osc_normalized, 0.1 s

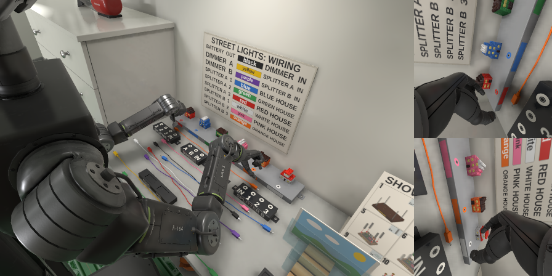R 617 -80 89, 28 -59 -76, 93 37 5, 26, tips 13 12 105, 13 65 105, 5 37 63, -8 34 56, -18 33 50. L 543 406 90, -3 62 -79, -100 -9 -4, 25, tips 13 -14 105, 13 -65 105, 5 -37 63, -8 -34 56, -18 -33 50. Base. Camera 101 -437 701, 48 63 -62, 82 -57 5

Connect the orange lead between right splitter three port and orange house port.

[-0.001, 0.003, -0.056, 0.013, 0.035, -0.061, 0.55, 0.000, 0.008, 0.000, 0.000, -0.009, 0.000, 0.000, 0.000, 0.000, 0.000, 0.000, 0.000, 0.000, 0.000, 0.000, -0.001, 0.002, -0.056, -0.014, 0.010, 0.018, 0.54, 0.000, -0.007, 0.000, 0.000, 0.009, 0.000, 0.000, 0.000, 0.000, 0.000, 0.000, 0.000, 0.000, 0.000, 0.000, 0.000, 0.000, 0.000]
